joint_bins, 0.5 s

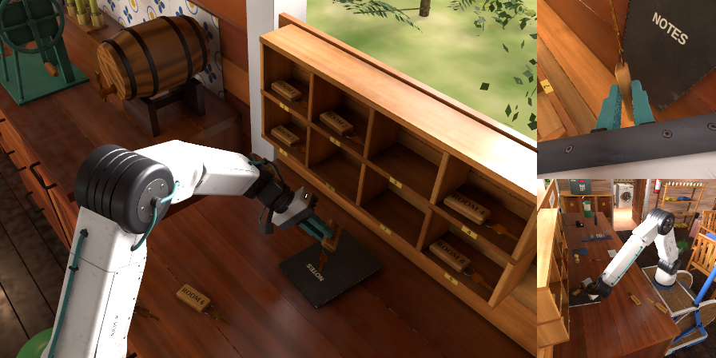R joints -21 27 104 -65 58 30, 876 33 95, 43 -66 -62, -33 52 -79, 15. Camera 271 -510 1008, 46 57 -68, 77 -63 -1

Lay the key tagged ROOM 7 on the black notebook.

133 139 129 118 120 140 1
